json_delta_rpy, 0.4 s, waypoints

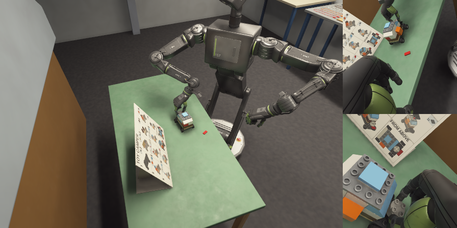R 379 -157 814, 1 0 -100, 85 -53 1, 14, tips 15 27 124, 16 68 125, 6 45 62, -10 42 56, -22 42 51. L 369 303 941, -1 -1 -100, -12 99 -1, 25, tips 16 -19 124, 15 -74 125, 6 -44 74, -10 -40 66, -22 -39 59. Base. Camera 1228 383 1773, -58 -42 -69, -55 84 -5

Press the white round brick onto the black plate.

{"right": {"position": {"x": 1.8, "y": 1.0, "z": -2.6}, "rotation": {"roll": 0.4, "pitch": 0.2, "yaw": 0.0}, "grip": 0.00, "thumb": {"thumb_x": 2.7, "thumb_y": 23.2, "thumb_z": -7.7}, "index": {"index_x": 3.2, "index_y": -22.7, "index_z": -8.2}, "middle": {"middle_x": 0.0, "middle_y": 0.0, "middle_z": -0.1}, "ring": {"ring_x": -0.4, "ring_y": -0.5, "ring_z": 0.4}, "little": {"little_x": 0.4, "little_y": 0.1, "little_z": 0.1}}, "left": {"position": {"x": -0.1, "y": -0.3, "z": 0.1}, "rotation": {"roll": 0.1, "pitch": 0.0, "yaw": 0.0}, "thumb": {"thumb_x": -0.1, "thumb_y": 0.1, "thumb_z": 0.0}, "index": {"index_x": -0.1, "index_y": 0.8, "index_z": 0.0}, "middle": {"middle_x": -0.1, "middle_y": -0.3, "middle_z": -0.4}, "ring": {"ring_x": 0.0, "ring_y": 0.1, "ring_z": 0.0}, "little": {"little_x": 0.2, "little_y": 0.0, "little_z": 0.1}}}
